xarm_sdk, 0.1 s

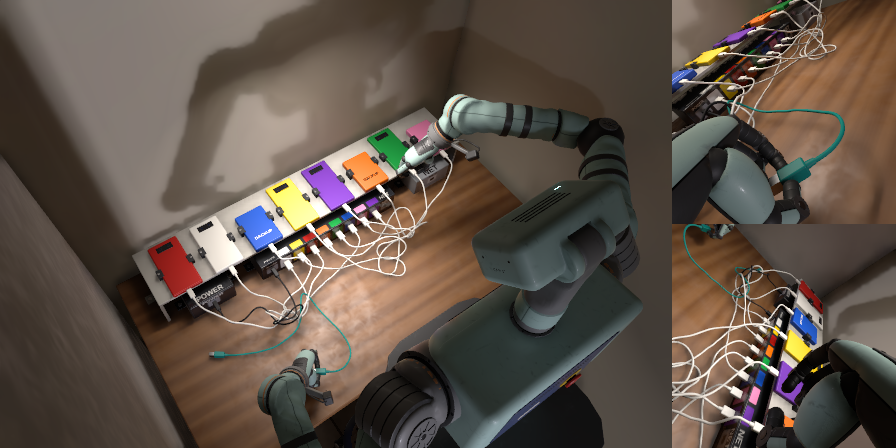R 474 -187 1028, 8 -2 -100, 26 97 0, 9, tips 15 24 90, 15 56 91, 6 36 62. L 243 236 852, -18 -28 -94, -85 53 0, 3, tips 15 -27 90, 15 -48 92, 6 -38 52. Base. Camera -86 446 2074, 44 -32 -84, -56 -83 2
right.set_servo_cartesian([473.9, -186.8, 1027.9, 179.9, 4.9, 164.9])
right.set_gripper_position(96)
right.move_thumb(14.8, 24.3, 89.9)
right.move_index(15.0, 55.7, 91.2)
right.move_middle(5.7, 36.2, 61.9)
left.set_servo_cartesian([242.6, 235.8, 851.6, 179.9, -19.3, -122.1])
left.set_gripper_position(32)
left.move_thumb(15.4, -27.3, 90.3)
left.move_index(15.3, -47.8, 91.6)
left.move_middle(5.7, -38.1, 51.7)
base.move(0.0, 0.0, 0.0)

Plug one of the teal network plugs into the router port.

right.set_servo_cartesian([473.9, -186.6, 1027.9, 179.9, 4.9, 164.9])
right.set_gripper_position(95)
right.move_thumb(14.7, 24.2, 90.0)
right.move_index(15.0, 55.8, 91.2)
right.move_middle(5.7, 36.4, 61.3)
left.set_servo_cartesian([242.7, 235.7, 851.7, 180.0, -19.3, -122.1])
left.set_gripper_position(0)
left.move_thumb(15.8, -35.8, 85.6)
left.move_index(16.7, -39.9, 86.7)
left.move_middle(5.7, -38.1, 52.8)
base.move(-0.1, 0.0, 0.0)
